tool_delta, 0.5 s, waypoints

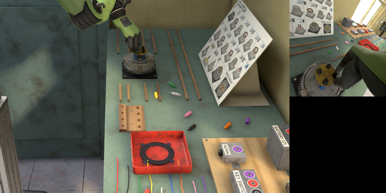R -18 707 1497, 15 99 8, 58 -2 -81, 3, tips 10 33 124, 16 59 126, 7 44 67, -10 41 59. Base. Camera 814, 2 53 85, 100 -3 0

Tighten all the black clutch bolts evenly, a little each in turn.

R502501501496515534498t506502500i500499499m499499506r500499506 B500500500
